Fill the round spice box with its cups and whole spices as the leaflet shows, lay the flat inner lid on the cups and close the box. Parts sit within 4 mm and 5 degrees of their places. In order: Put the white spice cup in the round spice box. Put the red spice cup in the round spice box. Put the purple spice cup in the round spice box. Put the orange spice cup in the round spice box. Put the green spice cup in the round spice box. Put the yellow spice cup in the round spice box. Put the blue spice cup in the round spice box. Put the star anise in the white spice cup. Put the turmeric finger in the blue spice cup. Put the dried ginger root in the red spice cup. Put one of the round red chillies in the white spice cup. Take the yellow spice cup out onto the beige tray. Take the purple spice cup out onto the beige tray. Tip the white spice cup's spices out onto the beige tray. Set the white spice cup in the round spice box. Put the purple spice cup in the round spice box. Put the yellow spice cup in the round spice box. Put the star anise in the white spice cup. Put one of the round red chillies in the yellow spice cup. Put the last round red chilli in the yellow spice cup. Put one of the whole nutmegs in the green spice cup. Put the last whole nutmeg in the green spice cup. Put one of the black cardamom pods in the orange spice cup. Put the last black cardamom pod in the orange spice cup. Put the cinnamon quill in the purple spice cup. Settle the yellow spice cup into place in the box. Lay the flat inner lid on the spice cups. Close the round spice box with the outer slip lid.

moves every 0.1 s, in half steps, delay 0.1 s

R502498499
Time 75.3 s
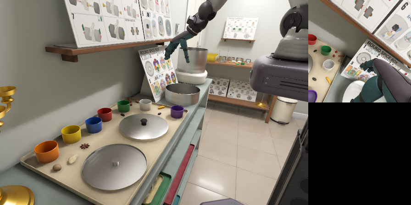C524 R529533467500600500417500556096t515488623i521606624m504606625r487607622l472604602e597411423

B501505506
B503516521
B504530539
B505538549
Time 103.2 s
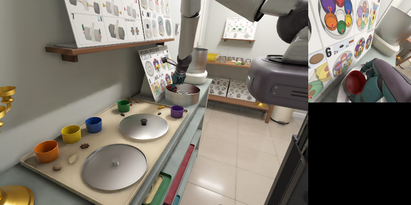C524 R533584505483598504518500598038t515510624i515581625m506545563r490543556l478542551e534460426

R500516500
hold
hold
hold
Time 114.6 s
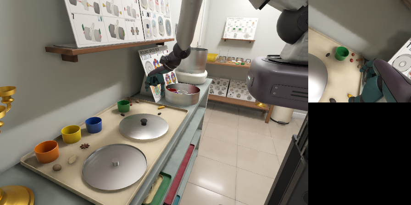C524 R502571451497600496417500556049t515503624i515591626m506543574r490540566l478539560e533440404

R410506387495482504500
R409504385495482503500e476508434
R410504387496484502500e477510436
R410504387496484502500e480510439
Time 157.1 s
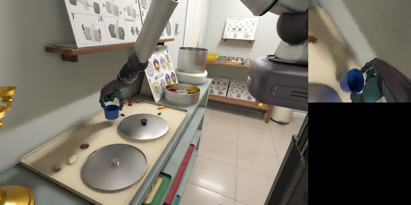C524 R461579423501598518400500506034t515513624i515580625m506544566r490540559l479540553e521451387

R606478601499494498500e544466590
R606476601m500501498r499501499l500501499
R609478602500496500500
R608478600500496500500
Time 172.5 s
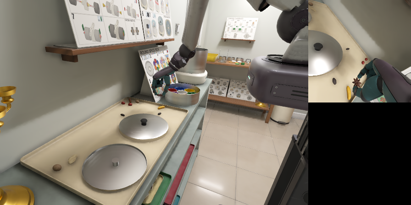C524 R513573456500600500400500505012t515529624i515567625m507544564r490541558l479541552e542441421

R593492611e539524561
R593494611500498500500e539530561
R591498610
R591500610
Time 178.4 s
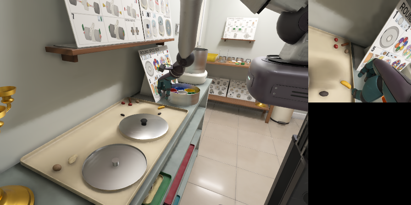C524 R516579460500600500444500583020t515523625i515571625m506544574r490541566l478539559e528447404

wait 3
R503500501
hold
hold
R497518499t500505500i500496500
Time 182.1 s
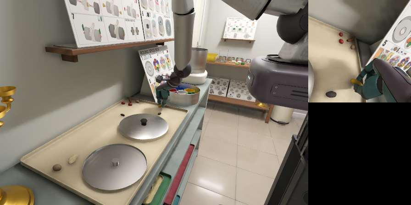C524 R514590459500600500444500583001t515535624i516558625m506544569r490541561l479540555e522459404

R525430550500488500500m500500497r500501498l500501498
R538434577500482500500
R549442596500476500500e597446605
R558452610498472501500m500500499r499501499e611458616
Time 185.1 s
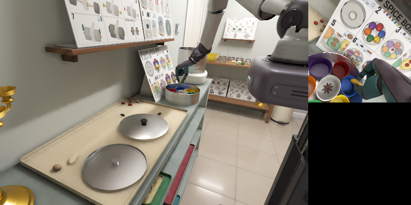C524 R545574514500600500409500542001t515535624i516558625m506544565r490542558l479541552e566455449

R502556495
R503546497
R501536497
R501520497
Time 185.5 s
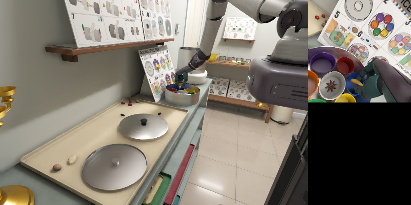C524 R545583513500600500409500542001t515535624i516558625m506544565r490542558l479541552e567462452

R501510497
hold
hold
hold
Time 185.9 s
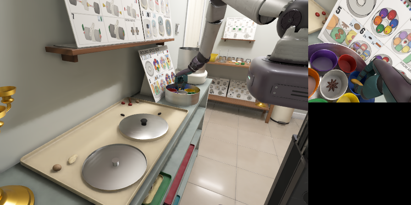C524 R545586513500600500409500542001t515535624i516558625m506544565r490542558l479541552e567464453

Rt500503499i500496499
Rt501500500i500499500
Rt500498500i500502500
Rt500497500i500504500
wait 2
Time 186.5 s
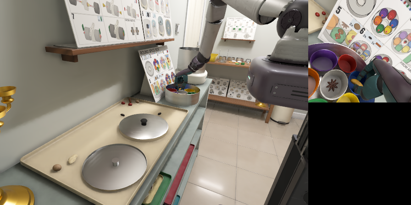C524 R545586513500600500409500542004t515533624i516560625m506544565r490542558l479541552e567464453

Rt500499500m500499503r500498503l500499503
Rt500499500i499501500m500498504r501497504l500499504
R500488496m500499507r500499506l500499503
R499468494502498499500r500500504l500500502
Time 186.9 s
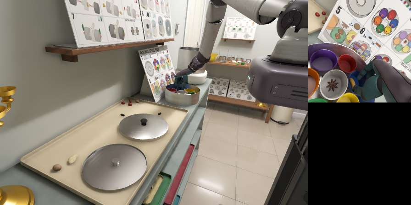C524 R545586513500600500409500542006t515531624i516563625m506543567r490540560l478540555e567464453

R492446482507492497500m500501504r500501503l500500502
R481430463515484493500r500500502
R470428450520480491500m500501502r500500502e488418455
R469436448519480493500l501500502
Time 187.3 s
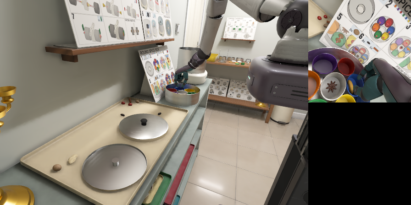C524 R544579512501600503408500539007t515531624i515563625m507543573r490540564l478540557e566457450

R479454459515484495500
R489472476
Rl500499501
hold
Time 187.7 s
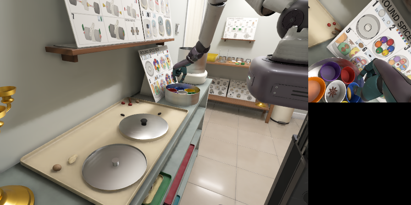C524 R540571505504599513405500530008t515531624i515563625m507544574r490540566l479540559e565447444

hold
hold
Rt500498501i500502501
Rt500489502i499513502
Rt500475502i499527501
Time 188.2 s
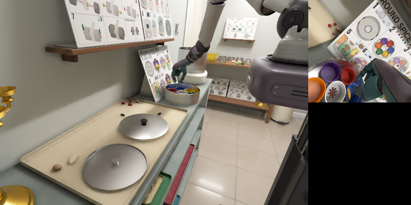C524 R540570505504599513404500529009t515530625i515565626m507544574r490540566l478539560e565446443

Rt500464499i499536498
Rt500467497i501530496
hold
hold
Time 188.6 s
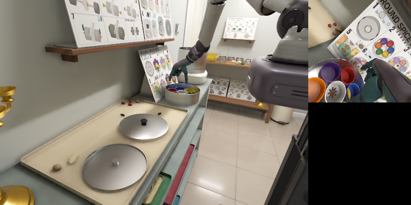C524 R540570505504599513404500529065t515493624i515602625m507544574r490540566l478539560e565446443

hold
hold
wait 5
R486502474500492500500t500511501i499483500
R468504446500482500500i499481497
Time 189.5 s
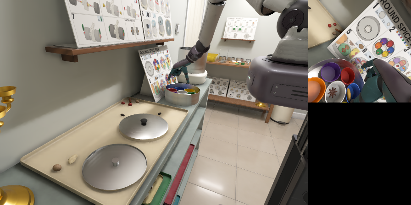C524 R540570505504599513404500529071t515488623i515605624m507544574r490540566l478539560e565446443

R446508413500472500500t500513501i500484494
R434510392502466499500t500510496i501488484
R428512379502460499500t500512490i500496493
R424512374500458500500t501513483i500496492
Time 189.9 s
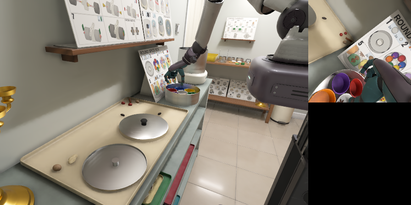C524 R531572492502599514401500514043t515505623i515581613m507544574r490540566l478539560e562445440

R424512374500458500500t501511491i500498500
R423512372500458500500t500510502i502487493m500500498r500500498l501501498
R423512372500460500500t500499500i501499497m499500500r500500501l501500500
R423512372500460500500t499500498i500499500r500501500
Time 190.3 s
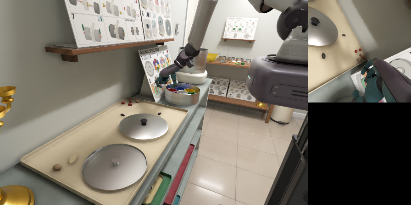C524 R518574471499599515400500490025t516518614i516573608m507544573r490540565l479539559e556443435

R426512373500460500500t500497492i499506500m500500501r500500501l500500501
R424512374501458502500e462504469
R426512373501458502500
R424514374501458502500
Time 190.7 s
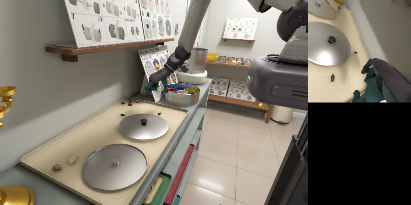C524 R505576451495599515405500468030t516516607i516578608m506544574r490540566l479539560e549442429

R424514374500458500500
R424512374500458500500
R424512374500458500500
R424512374501458502500
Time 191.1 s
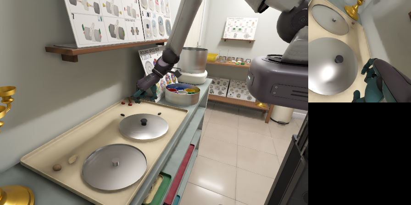C524 R492579431492599513416500446031t516516607i516578607m506544574r490540566l479539560e541444423

R425512376501458502500
R425512376500458500500
R425510376500458500500
R424512374498458501500
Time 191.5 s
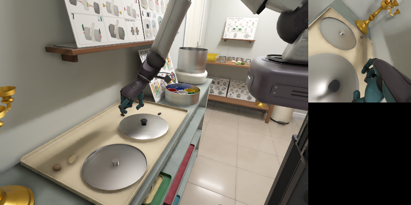C524 R478581410489599512431501428031t516516607i516578607m506544574r490540566l479539560e533447414

R425512376499460503500
R423512377499458503500e453540427
R423510377501458502500e456542424
R425510376501458502500
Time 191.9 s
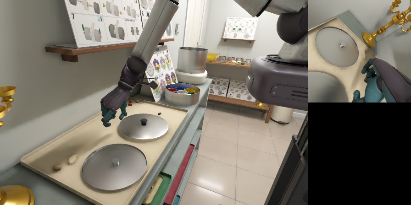C524 R465583390486599508450500414031t516516607i516578607m506544574r490540566l479539560e524453402

R425510376501458502500
R426510378501458502500
R424510379500458500500
R426510382498458501500
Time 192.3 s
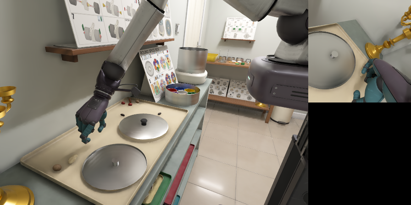C524 R452585370484599505472500404031t516516607i516578607m506544574r490540566l479539560e517461388

R436508395498464501500
R450506415499470503500
R469504448501482502500
hold
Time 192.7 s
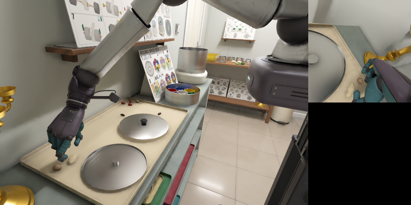C524 R441587353483599501492500400031t516516607i516578607m506544574r490540566l479539560e512473376

R497498493
hold
hold
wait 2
R503498503
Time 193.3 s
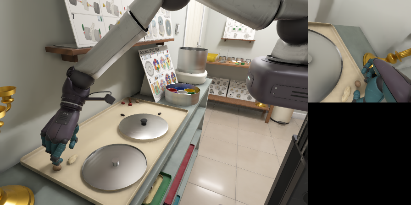C524 R440587351483599501494500400031t516516607i516578607m506544574r490540566l479539560e512476374

R504498505
hold
hold
hold
R503516521500502500500
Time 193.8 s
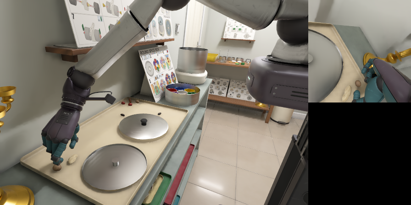C524 R440587351483599501494500400031t516516607i516578607m506544574r490540566l479539560e512476374

R503534540500504500500e493534528
R504550547e494544536
R502550537498504501500e495548527
R502546519e498544514
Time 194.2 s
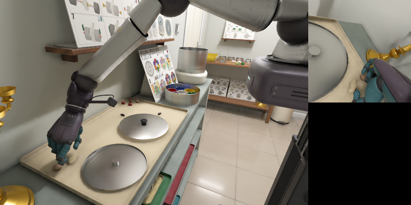C524 R440592357483599501492500400031t516516607i516578607m506544574r490540566l479539560e511479377

R502538510e497540508
R503522503
hold
hold
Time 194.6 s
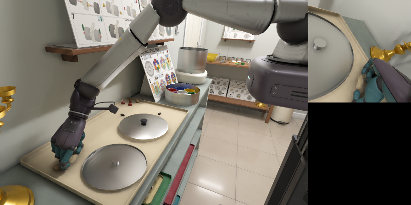C524 R440598358483599501491499400030t516516607i516578607m506544574r490540566l479539560e511485379

hold
Rt501505500i501495501
hold
hold
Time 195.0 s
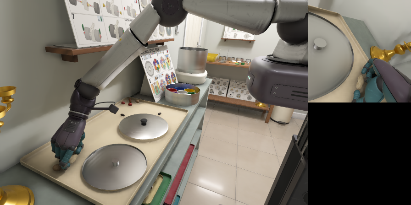C524 R440598358483599501491499400028t516517607i516577607m506544574r490540566l479539560e511485379

Rt500504500i500495501
hold
Rt500500499i500500501
Ri500498499r500500499l500500499
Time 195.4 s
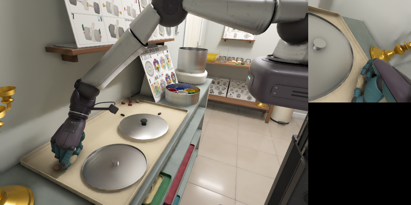C524 R440598358483599501491499400023t516521607i516573608m506544574r490540566l479539560e511486379

Rt500502499i500497499m500500497r500500497l500500497
R504498505l501500497
R504488505t500504500i500496500m500500497r500500497
R510480513m500500497r500500497l501501498
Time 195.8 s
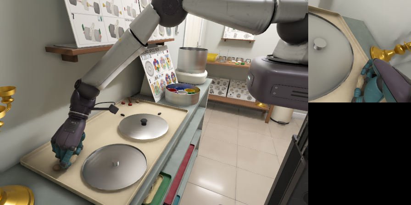C524 R440598358483599501491499400023t516521606i517573607m506544571r490540563l479539557e511486380

R516474526501502502500m500500497l500500498
R530474546t500502499i500498499m500500497r500500497l500500498
R545476569500506500500r500501498l500501498
R559480589500506500500l500501499
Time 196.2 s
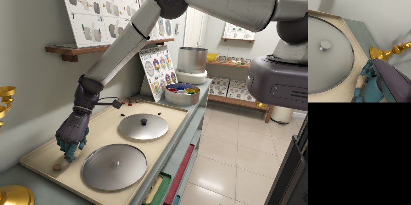C524 R443595363482598501490500400022t516521607i517572607m506544568r490540560l479539555e511481381

R569482607500508500500r500501500e518448567
R575482615500508500500e522450571
R578484620500508500500e527454578
R578484620499508498500e528462575
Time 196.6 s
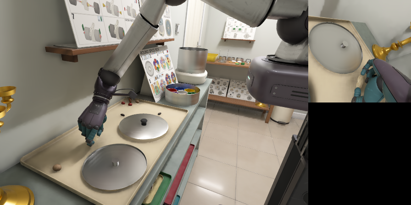C524 R454592380482598502486500401022t516521606i517572607m506544567r490541560l479541554e514471391

R578484620501508497500e530466574
R578482620501508497500e532468569
R580480620500506500500
R581480621500508500500
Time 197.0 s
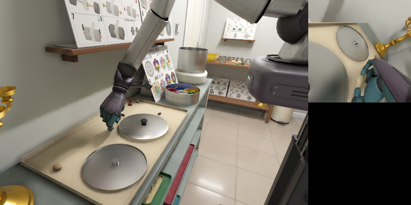C524 R466589400483598503481500402022t516521606i517572607m506544567r490541560l479541554e519465404

R579478622500508500500
R579478622500508500500
R578476620500508500500
R576476621500508500500e541488560
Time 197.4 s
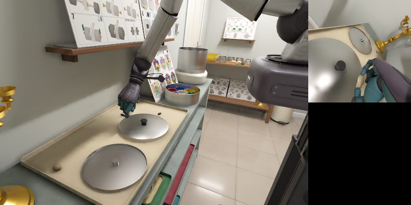C524 R479586419483598504477500403022t516521606i517572607m506544567r490541560l479541554e525460414

R577476619499508498500e542490558
R576478621499508498500e543496559
R576478621500508500500e542500558
R576480621500508500500e543504555
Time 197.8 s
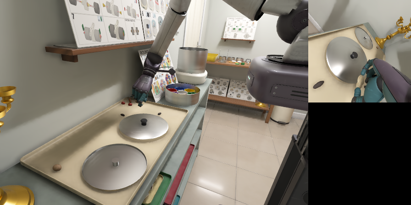C524 R491582439483598504473499404022t516521606i517572607m506544567r490541560l479541554e533458424

R576480621500508500500e543510555
R576482621500508500500e543516555
R576484621502508499500e543520555
R576488621502508499500
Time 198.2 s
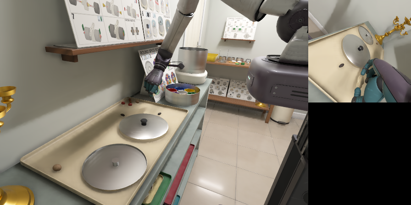C524 R504579459483598505468499405022t516521606i517572607m506544567r490541560l479541554e540459433

R576492621500508500500
R576494621500508500500
R576494621500510500500
R575496619500510500500
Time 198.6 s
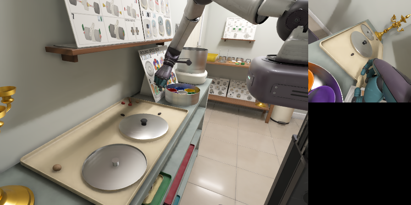C524 R516578479483598506464500407022t516521606i517572607m506544567r490541560l479541554e547464442

R575498619500510500500
R568500609e562570553
R558502592502506499500
R541502565
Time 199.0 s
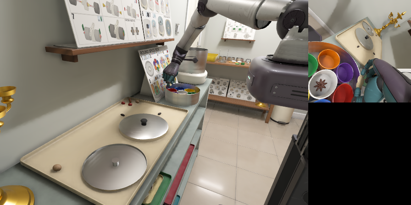C524 R528578498484598506460499409022t516521606i517572607m506544567r490541560l479541554e556474451

R523500536
hold
hold
hold
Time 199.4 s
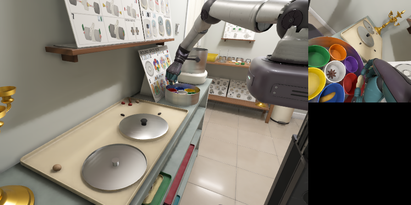C524 R532578505484598507458500409022t516521606i517572607m506544567r490541560l479541554e562481455

hold
hold
hold
R497498495
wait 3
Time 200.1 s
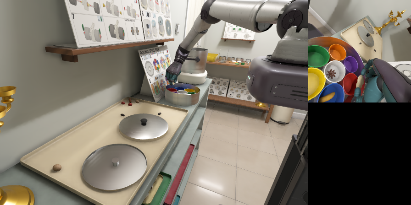C524 R531578505484598507458500409022t516521606i517572607m506544567r490541560l479541554e562481454

hold
R501516497
R501530497
R501540497
R501536497500502500500
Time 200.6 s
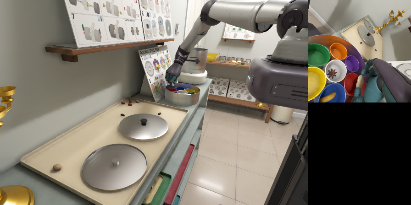C524 R531581505484598507458500409022t516521606i517572607m506544567r490541560l479541554e561482455

R501530497
R501524497
hold
hold
